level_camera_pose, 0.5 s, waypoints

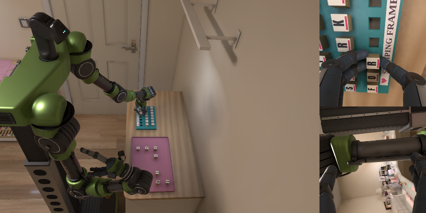R -209 829 517, -97 11 22, 10 99 -3, 126, tips 0 -75 146, 12 74 147, -12 74 147. L -24 1375 1347, 4 100 0, -100 4 -1, 17, tips 0 18 145, 12 -16 146, -12 -16 146. Base. Camera 1410, 7 69 72, 100 -10 0
R448707379403511522510599497126t500500500i500500500m500500500 L494844587504600500400504499017t500500500i500500500m500500500 B500500500

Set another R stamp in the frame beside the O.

L494843587503600500400503499020t500502500i500498500m500497500
